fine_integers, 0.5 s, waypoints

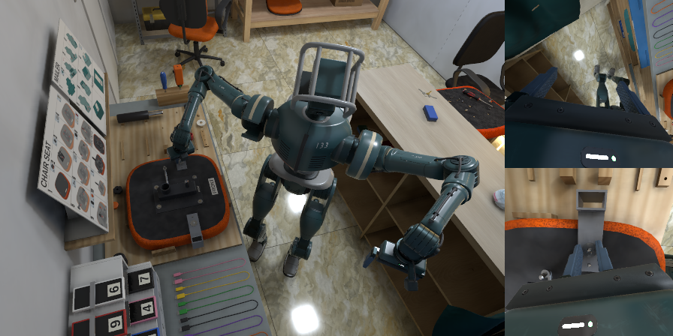R 166 -523 105, -16 -24 -96, -82 57 0, 25. L 449 366 385, 0 0 -100, 0 -100 0, 110. Base. Camera 947 90 1277, -59 -20 -78, -40 91 7
16587,-52317,10537,13323,-25544,2001,2471,44898,36642,38525,-31413,16,-6,11000,0,0,0

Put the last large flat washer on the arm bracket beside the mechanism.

16530,-52236,10438,13327,-25548,2000,3571,44893,36636,38526,-31411,16,-6,11000,-1,4,0
